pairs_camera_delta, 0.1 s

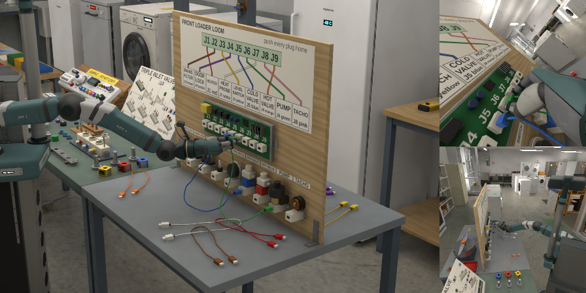R 48 -26 2311, 84 -28 47, 54 28 -79, 3, tips 14 35 123, 16 60 125, 7 45 62. Base. Camera 995, -1 -94 -33

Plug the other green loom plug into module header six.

position x=+0 y=-3 z=+2 rotation rx=+0.0 ry=+0.0 rz=-0.3 grip=-3 thumb thumb_x=+9 thumb_y=+46 thumb_z=-29 index index_x=+12 index_y=-49 index_z=-35 | base forward=+0 left=+0 turn_left=+0.0
